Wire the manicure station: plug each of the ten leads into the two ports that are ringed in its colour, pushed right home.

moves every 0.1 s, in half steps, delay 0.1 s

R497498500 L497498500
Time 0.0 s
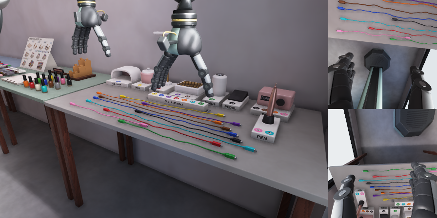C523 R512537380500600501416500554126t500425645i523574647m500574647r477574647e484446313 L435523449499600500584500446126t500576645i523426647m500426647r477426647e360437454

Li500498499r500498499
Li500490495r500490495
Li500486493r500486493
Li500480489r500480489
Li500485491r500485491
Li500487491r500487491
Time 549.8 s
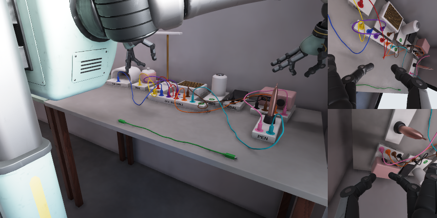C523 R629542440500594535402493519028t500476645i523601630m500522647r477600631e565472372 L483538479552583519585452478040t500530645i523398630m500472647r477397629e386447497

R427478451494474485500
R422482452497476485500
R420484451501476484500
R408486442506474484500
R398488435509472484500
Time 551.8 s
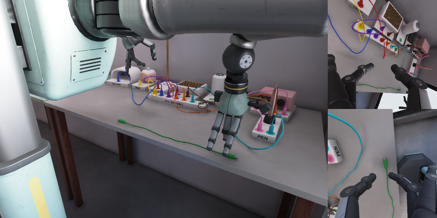C523 R551578385509599509439512422028t500476645i523601630m500522647r477600631e554491307 L483538479552583519585452478040t500530645i523398630m500472647r477397629e386447498

R495538496485492496500
R498522497
R497510500496500501500
R497502500497500500500
hold
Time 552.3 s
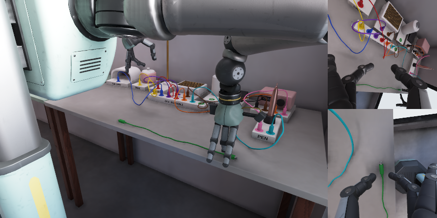C523 R550586384511599499443506418028t500476645i523601630m500522647r477600631e560494318 L483538479552583519585452478040t500530645i523398630m500472647r477397629e386447498

hold
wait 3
R498500501
hold
hold
R502506499493500497500t500501500m500499500r500503498
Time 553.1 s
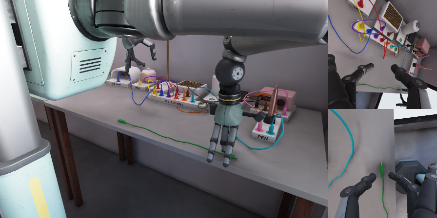C523 R550586385511599499443506418028t500476645i523601630m500522647r477600631e560494318 L483538479552583519585452478040t500530645i523398630m500472647r477397629e386447498

R506516498488500496500t500504500m500496500
R509520499485500496500t500505500m500495500e525496556
R509520496485500496500t500501500m500498500e524480559
R509516496489500495500t500509497i500499500m500486495r500498502e515484543
R502516496t500501500i500501499m500498500r500501500e508496519
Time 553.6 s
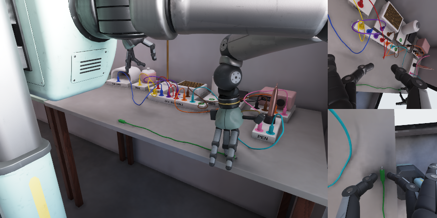C523 R553591384514598488443498418021t500480645i523601631m500518647r477602629e564493329 L483538479552583519585452478040t500530645i523398630m500472647r477397629e386447498

R497512495t500505499i500501499m500493498r500499501
R496506498t500499501m500505502r500501499
Ri500504496
hold
Rt500498502
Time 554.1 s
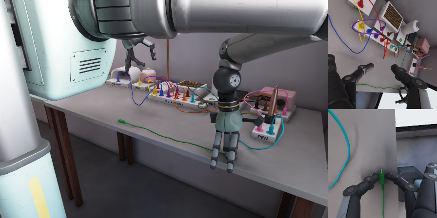C523 R553593384515598488443498418015t500483644i523599632m500516646r477601631e565493331 L483538479552583519585452478040t500530645i523398630m500472647r477397629e386447498

R496504498
Ri500503497m500499500
Rt500502501m500496500
Rt500504500
Rm500496500
Rt500504500m500495500
Rm500498500
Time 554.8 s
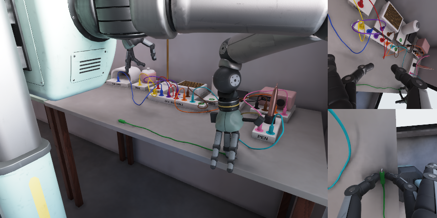C523 R553593384515598488443499418010t500485644i523599633m500513646r477601631e565493331 L483538479552583519585452478040t500530645i523398630m500472647r477397629e386447498

Rt500501500m500498499
Rt500504499i500502498m500493497r500500499
Rt500507497i500499501m500489495r500497503
Rt500508497i500496503m500488495r500493505
Ri500494504r500493505
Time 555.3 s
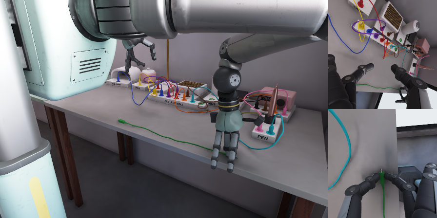C523 R553593384515598488443499418007t500486644i523597634m500510646r477598633e565493331 L483538479552583519585452478040t500530645i523398630m500472647r477397629e386447498

Ri500494504r500494505
Rt500508497i500493504r500493504
Ri500493504r500493504
Ri500493504r500494504
R495504496i500493504r500493504 L502498496501502502500
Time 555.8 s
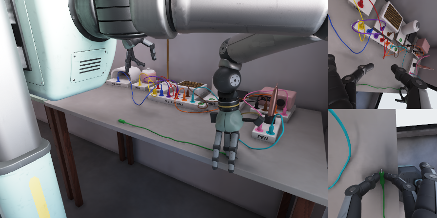C523 R553593384515598488443499418006t500486644i523587640m500510646r477587640e565493331 L483538479552583519585452478040t500530645i523398630m500472647r477397629e386447498

R495490496i500493504r500493504 L517500483502508506500
R496474498500500503500i500494503r500496502 L539500465504516509500
R495454511504496509500t500507498m500492497r500497501 L565502442507524517500
R493440525510490518500t500504499m500496499r500499500 L586502425508532521500e629476454
R486436546518482526500i500503498m500497499r500502499 L591508421507530520500e629486446
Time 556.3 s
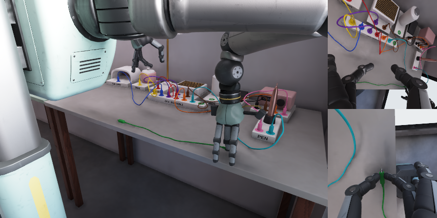C523 R552584387508599492446498416007t500486645i523579645m500511646r477580644e564491326 L497539468544589514585464461040t500530645i523398630m500472647r477397629e407443491

R478438567523478533500i500505497m500495498r500504498 L585512426505524514500e614498447
R473444583525476536500t500505498i500504498m500493497 L564516445504518509500
R468450591528476537500t500506498i500501500m500491497r500499500 L545518463502512506500
R468454593531476534500t500507497i500497501m500490496r500497501 L528514480500506503500
R471458591535476532500i500496502m500489496r500496502e506490513 L514510488
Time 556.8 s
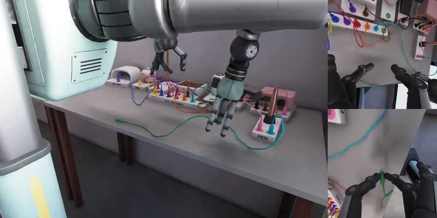C523 R545570409476596515466506406006t500486645i523582643m500511646r477581643e564489326 L514543455537592510581473448040t500530645i523398630m500472647r477397629e428444481

R472460588535478532500t500508496m500489495e508490519
R472460588537478532500t500508497i500498501m500488495r500498501
R470460589539480531500 L497498500
R467462589540482528500
R463466590541482527500
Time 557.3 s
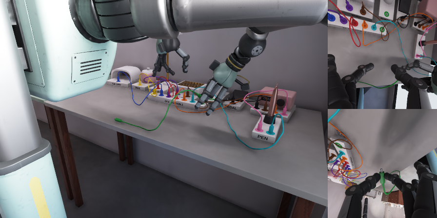C523 R537559434446576536481531407006t500487644i523579645m500510646r477578645e566488333 L515544454538592510581473448040t500530645i523398630m500472647r477397629e429445481

R459470588541484527500
R457480571536488524500
R459490553530492518500
R462496536524496513500
R467502523516498509500
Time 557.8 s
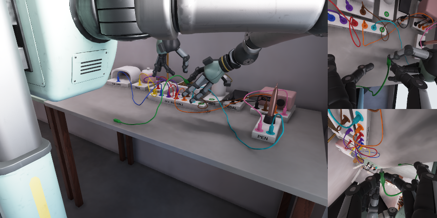C523 R527553451429552548483553417006t500487644i523578645m500510646r477578645e567492340 L515544454538592510581473448040t500530645i523398630m500472647r477397629e429445481

R476502512t500507497i500499501m500490496r500499500
R486500508t500504499i500501500m500494498r500501500
Rt500503499i500504498m500496499r500505498
Ri500506497r500507497
R499500498501500502500i500507496m500495498r500506497
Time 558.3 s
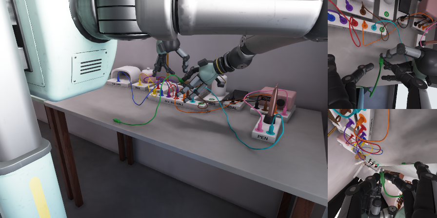C523 R523554454428548550482557419007t500486645i523580644m500511647r477581644e568494342 L515544454538592510581473448040t500530645i523398630m500472647r477397629e429445480

Rr500505497
R497498500
Ri500503499r500503498
hold
hold
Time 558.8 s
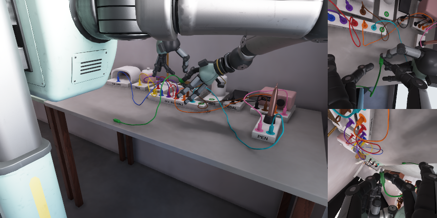C523 R523554454427547550482557420007t500486645i523588640m500511647r477587640e568494342 L515544454538592510581473448040t500530645i523398630m500472647r477397629e429445481

L497510502496494491500t500496500m500504500
Ri500501499 L497522502491488484500t500495500m500505500
L496528505487484482500t500495500m500505500
L498528504489484484500t500495500m500505500
Ri500499500 L503526500494490487500t500495500m500505500
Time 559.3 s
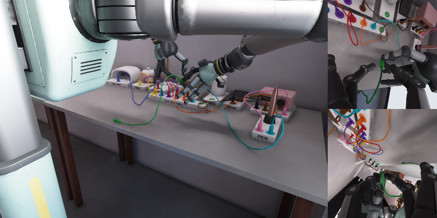C523 R523554454427547550482557420007t500486645i523589640m500511647r477588640e568494342 L515548455546588508582461457031t500525645i523398630m500477647r477397629e427449485

L507522495t500495500m500505500
L505514494t500495500m500505500
L502508496t500495500m500505500
Lt500495500m500505500
Lt500495500m500505500
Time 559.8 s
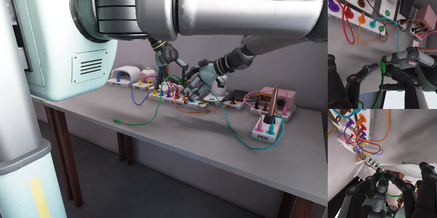C523 R523554454427547550482557420007t500486645i523588640m500511647r477588640e568494342 L516553454550586508581457460015t500518645i523398630m500485647r477397629e429454487

Lt500495500m500505500
Lt500495500m500506500
Lt500499500m500501500
Lt500484493i500502502m500524487r500503502
Lt500470482i500506505m500544467r500506505
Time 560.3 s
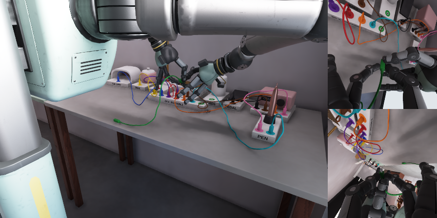C523 R523554454427547550482557420007t500486645i523588640m500511647r477588640e568494342 L516553454550586508581457460008t500514645i523398630m500489647r477398630e429454487

Lt500461471m500552449r500506505
Li500506505m500551450r500506505
L497498500t500462472i500506505m500552450r500506505
Lt500463473i500507505r500507505
Rt500503499m500497499 Li500507505r500507504
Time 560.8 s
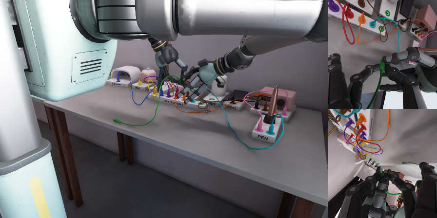C523 R523554454427547550482557420007t500486645i523588640m500511647r477588640e568494342 L516553454550587508581457460004t500511643i523407637m500490646r477407637e429454487

Rt500501500m500499500 Lr500507504
Rt500499500m500501500 Li500505503r500507504
Lr500507504
Rt500499500m500501500 Lr500507504
Rt500499500m500501500 Li500503501
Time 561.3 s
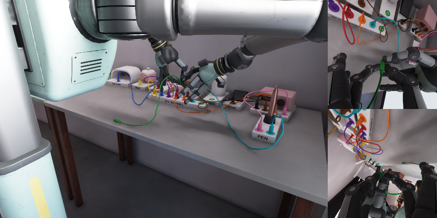C523 R523554454427547550482557420009t500485645i523588640m500512647r477588640e568494342 L516553454549587508581457460004t500511643i523414642m500490646r477417643e429454488

Rt500496500m500504500
Rt500491500i500506497m500508500r500505497 Li500503502r500502501
Rt500489500i500510494m500511500r500510493 Lt500464474i500505502
Rt500488500i500511492m500512500r500511492
Rm500509500r500509493 Li500502501
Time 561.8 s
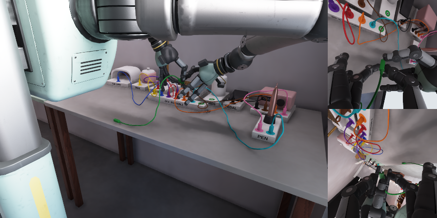C523 R523554454427547550482557420029t500475645i523597634m500522647r477596635e568494342 L516553454550586508581457460004t500511643i523421644m500490646r477421645e429454487

Rt500495500r500506495 Li500502501
Ri500504496r500504497
hold
Ri500503498r500501499
hold
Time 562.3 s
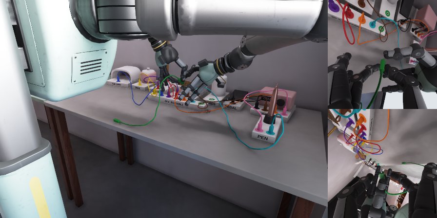C523 R523554454427547550482557420039t500470645i523597634m500528647r477603629e568494342 L516553454550586508581457460004t500511643i523422645m500490646r477421645e429454488

R499498498i500504496 L496498501
R507492493i500504497 L487494502
R520484486 L482490505498498501500
R532470483r500503498e500482486 L487492516490486500500
R543460485 L501500526480472499500
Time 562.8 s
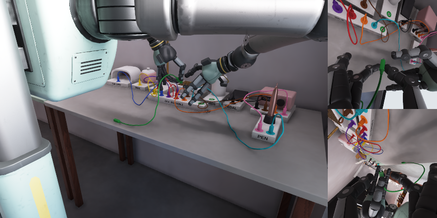C523 R528551452427547550482557420039t500470645i523602629m500528647r477599632e567492339 L514552456549587508583456465004t500511643i523422645m500490646r477421645e426454489

R548450496r500504496 L524514534470456502500
R548446506501500494500r500502498 L544524538461442503500
R537448504508496480500 L552530537458436503500
R521454492515490462500 L553530534458436503500e530552501
R517466476523482442500 L551530530461436503500e534554496
